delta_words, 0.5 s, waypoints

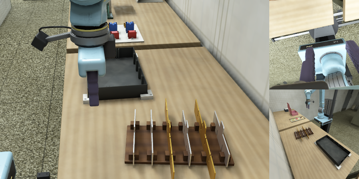R -77 307 560, 0 100 0, 13 0 -99, 49. Base. Camera 635, 0 49 87, 100 -1 0

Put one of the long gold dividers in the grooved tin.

R right 74 down 76 away 97 ccw 32 close 27
